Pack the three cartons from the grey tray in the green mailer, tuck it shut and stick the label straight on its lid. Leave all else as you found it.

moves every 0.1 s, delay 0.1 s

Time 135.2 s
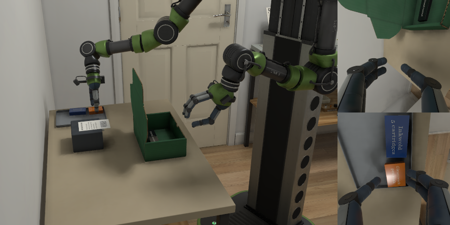C525 R417680650500600500474500597056t500463645i512536646m488536646e495597662 L516637535421557479556582514030t500524645i512477646m488477646e627617574

R504502492
R504501491
R503502493
R501503497
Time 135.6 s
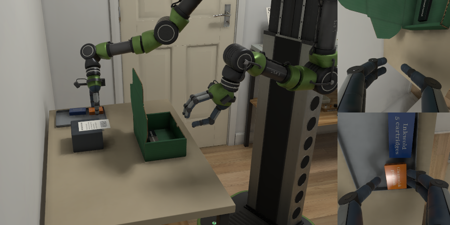C525 R418681648499600500474500597056t500463645i512536646m488536646e495598661 L516637534421557479556582514030t500524645i512477646m488477646e627617574

R501503499
hold
hold
hold
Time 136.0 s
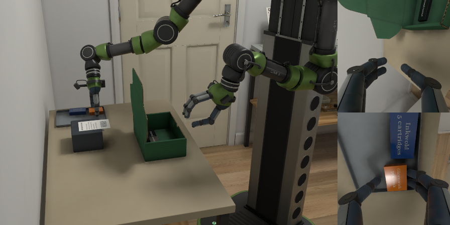C525 R418682647499600500474500597056t500463645i512536646m488536646e495598661 L516637534421557479556582514030t500524645i512477646m488477646e627617574

R501499502t500504500i500496500m500496500
R501499503500500499500t500505500i500495500m500495500
R500499504i500495500m500495500
R501499504t500504500i500495500m500495500
R501499503t500504500i500495500m500495500
